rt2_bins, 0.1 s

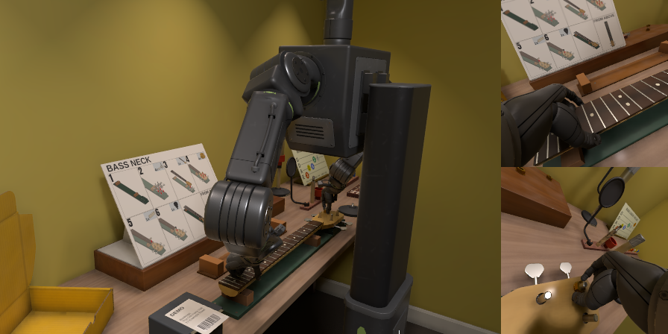R 244 -452 9, 0 0 -100, 70 -71 0, 13, tips 13 21 104, 13 58 105, 6 37 56, -8 35 50, -18 33 46. L 198 127 5, 2 -44 -90, -100 -5 0, 34, tips 13 -8 105, 13 -71 105, 5 -38 53, -8 -36 47, -18 -35 43. Base. Camera -349 892 525, 56 -79 -24, -81 -59 3

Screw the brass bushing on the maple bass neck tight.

0 128 132 128 128 128 128 210 128 128 128 128 128 128 127 128 129 128 128 128 128 128 128 128 128 128 128 128 128 194 128 128 128 128 128 128 128 128 128 128 128 128 128 128 128 128 128 128
